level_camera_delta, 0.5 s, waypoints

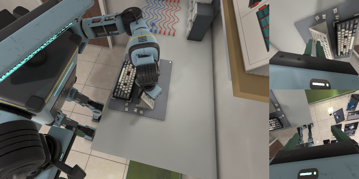R -188 435 16, 0 100 0, -24 0 -97, 110. L 61 600 291, 11 99 9, -70 1 71, 15. Base. Camera 770, -1 88 47, 100 1 0

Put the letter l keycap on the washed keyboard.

R500500500 L436480570499409501494
